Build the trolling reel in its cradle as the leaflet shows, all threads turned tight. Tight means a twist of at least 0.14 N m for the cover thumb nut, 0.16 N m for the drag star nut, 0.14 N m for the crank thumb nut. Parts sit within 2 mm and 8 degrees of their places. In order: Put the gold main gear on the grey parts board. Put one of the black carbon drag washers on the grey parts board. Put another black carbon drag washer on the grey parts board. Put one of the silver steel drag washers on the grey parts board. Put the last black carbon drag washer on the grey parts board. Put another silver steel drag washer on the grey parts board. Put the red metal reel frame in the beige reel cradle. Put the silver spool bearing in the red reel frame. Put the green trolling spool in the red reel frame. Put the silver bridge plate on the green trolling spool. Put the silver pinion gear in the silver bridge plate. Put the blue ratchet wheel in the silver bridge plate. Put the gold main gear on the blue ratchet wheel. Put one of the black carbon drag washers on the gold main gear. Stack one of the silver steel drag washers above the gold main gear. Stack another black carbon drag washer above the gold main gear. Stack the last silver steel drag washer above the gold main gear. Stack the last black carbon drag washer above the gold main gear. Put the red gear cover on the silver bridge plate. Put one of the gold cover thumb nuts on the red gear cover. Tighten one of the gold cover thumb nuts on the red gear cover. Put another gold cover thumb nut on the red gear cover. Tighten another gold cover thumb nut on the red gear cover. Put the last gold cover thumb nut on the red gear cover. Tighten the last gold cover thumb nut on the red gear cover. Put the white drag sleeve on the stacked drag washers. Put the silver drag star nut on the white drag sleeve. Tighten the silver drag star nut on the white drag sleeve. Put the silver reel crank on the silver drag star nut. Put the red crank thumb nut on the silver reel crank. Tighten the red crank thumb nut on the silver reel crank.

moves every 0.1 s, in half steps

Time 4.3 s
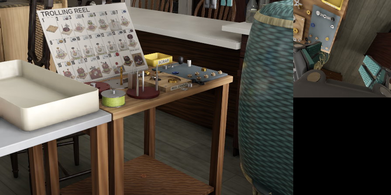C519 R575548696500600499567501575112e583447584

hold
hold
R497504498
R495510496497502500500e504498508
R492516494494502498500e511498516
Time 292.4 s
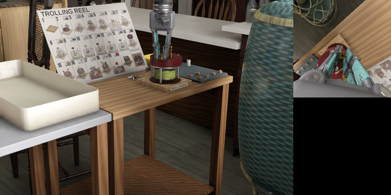C519 R514579621500600500405500532016e617487673

R502500501500614500500e501446456
R502500501500614500500
R502500501500614500500e498442446
R503500500501616498500e495442441
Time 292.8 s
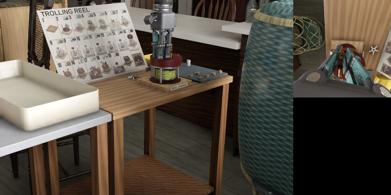C519 R514579621499600499461500592016e618476663

R503500500501618498500
R503500500501620498500e491434423
R503500500501620498500
R502500501500620500500e484436409
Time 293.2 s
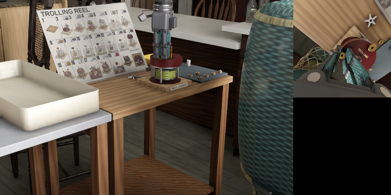C519 R514579621500600499546501589016e616463647

R502500501500620500500
R500500500501620498500e475442398
R500500500501620498500
R500500500501622498500e469452386
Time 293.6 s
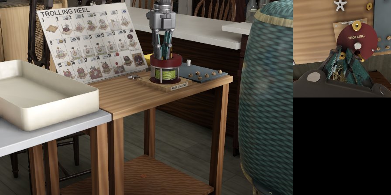C519 R514579621500600499598500521016e611451627

R500500500501620498500
R499500502502620501500e461464380
R499500502503620500500
R499500502503618500500e455480378
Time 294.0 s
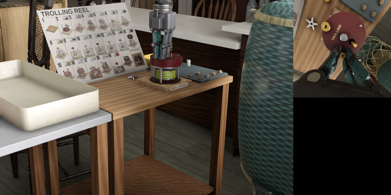C519 R514580621500600499577500437016e604443602

R499500502500620500500
R500500503500616500500
R500500503503602500500e456502396
R500500503503582500500
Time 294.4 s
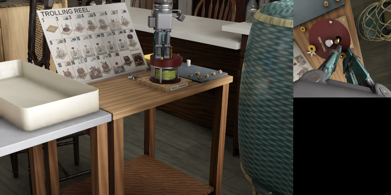C519 R514580621500600499505499400016e595442580

R500500503503546500500
R500500503503516500500
hold
hold
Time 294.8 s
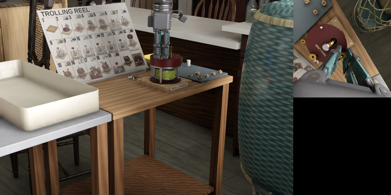C519 R514580621500600500483500401016e592443574

R500500500500500500500
hold
hold
hold
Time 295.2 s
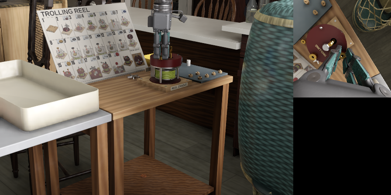C519 R513580621500600500482500402016e592443573

R500500500500500500500
hold
hold
hold
R502500501501460498510
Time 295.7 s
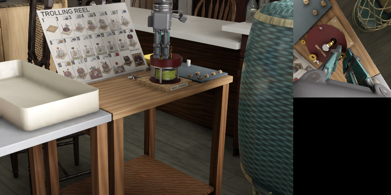C519 R513580621500600500482500402016e592443573

R500500503501424498500
R502500501500402500500e543496598
R500500500500390500500
R500500497500382500500e547508616
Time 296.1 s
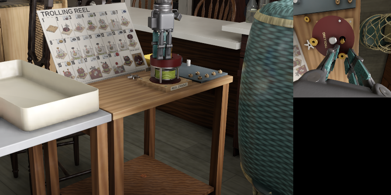C519 R514580621500600500548500412026e600442591

R500500497501382498500
R501500498501382498500e540522616
R501500498498382499500
R500500500498382499500
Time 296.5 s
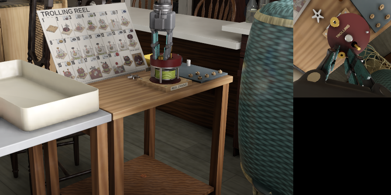C519 R514580621500600500598500481026e608446615

R500500500500382500500e531544611
R500500497500382500500
R501500498501382498500e524556604
R500502500501382498500
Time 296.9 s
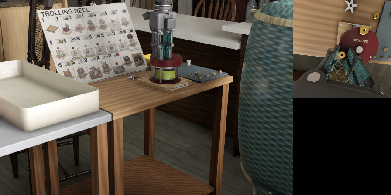C519 R514580621500600500577500563026e614457638

R500500500500382500500e516562591
R500500500500382500500e514564587
R500500500501382498500
R500502500501382498500e504564571
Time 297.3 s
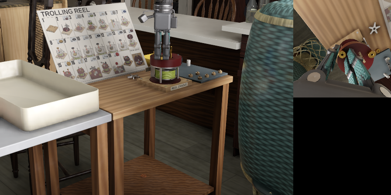C519 R514580621500600500500500600026e617470656

R498500499500384500500
R500500500498384499500e502564560
R500500500501386498500
R498502499501388498500e498556546
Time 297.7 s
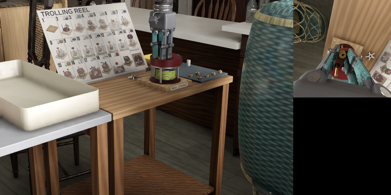C519 R514580621500600500425500566026e618483669

R500500497500388500500
R498500499500388500500e496554538
R498500499500388500500
R498500499501396498500e493546530
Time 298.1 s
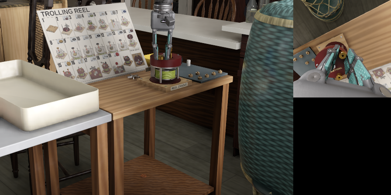C519 R514580621500600500401500489026e617494677

R498500499501408498482
R500502500500438500500
R500500500500472500500
R500500500500514500500
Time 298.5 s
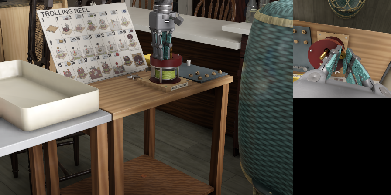C519 R514580621500600500417500445016e616499680

R500500500500554500500e501480488
R500500500500584500500
R503500500500602500500e505458474
R503500500500610500500
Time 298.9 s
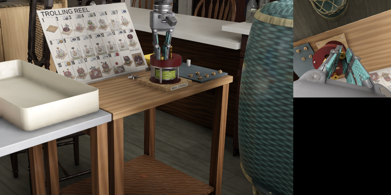C519 R514580621500600500400500495016e617493676

R502500501500612500500e504452465
R502500501500612500500
R502500501500614500500e503446457
R503500500500616500500
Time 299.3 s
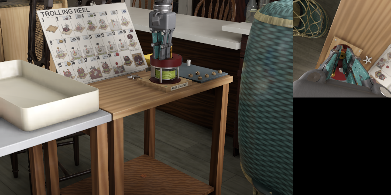C519 R514580621500600499429500570016e617482668

R503500500500618500500e498440446
R503500500501618498500
R503500500501616498500e493438434
R502500501501616498500
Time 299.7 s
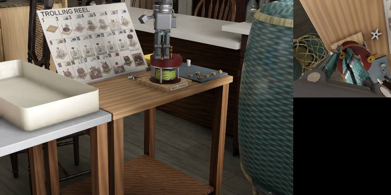C519 R514580621500600500506500600016e617470656

R502500501500618500500e489438422
R500500500500618500500
R500500500501616498500e483440407
R500500500501616498500
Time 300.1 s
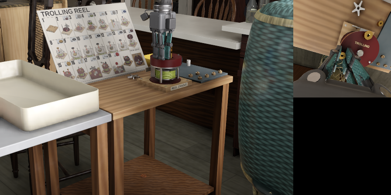C519 R514580621500600499579501561016e614457639

R500500500501616498500e476446396
R502500501503614500500
R502500501503608500500e472458395
R499500502503592500500
